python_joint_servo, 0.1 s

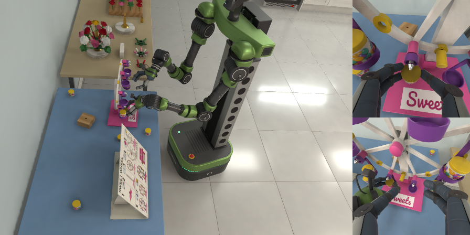R joints -18 11 134 19 -92 101, 572 -72 232, 74 -13 -66, -7 -99 12, 51, tips 0 -35 146, 12 33 146, -12 34 147. L joints -13 14 101 43 -76 69, 665 10 93, 72 -20 -66, -31 -95 -5, 31, tips 0 25 145, 12 -24 146, -12 -24 146. Torso joints 470. Base. Camera 1037 1303 1495, -34 -59 -73, -92 38 13
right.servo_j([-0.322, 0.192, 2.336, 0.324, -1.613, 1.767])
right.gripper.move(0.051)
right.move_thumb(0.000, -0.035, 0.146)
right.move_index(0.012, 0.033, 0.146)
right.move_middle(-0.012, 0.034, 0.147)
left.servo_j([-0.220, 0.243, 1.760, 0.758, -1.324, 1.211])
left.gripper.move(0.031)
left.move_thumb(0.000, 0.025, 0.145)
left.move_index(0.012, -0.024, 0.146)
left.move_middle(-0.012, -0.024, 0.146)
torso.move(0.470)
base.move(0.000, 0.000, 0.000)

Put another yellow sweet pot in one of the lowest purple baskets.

right.gripper.move(0.052)
right.move_middle(-0.012, 0.033, 0.147)
left.servo_j([-0.221, 0.261, 1.718, 0.763, -1.304, 1.192])
left.gripper.move(0.016)
left.move_thumb(0.000, 0.015, 0.143)
left.move_index(0.012, -0.016, 0.144)
left.move_middle(-0.012, -0.015, 0.144)
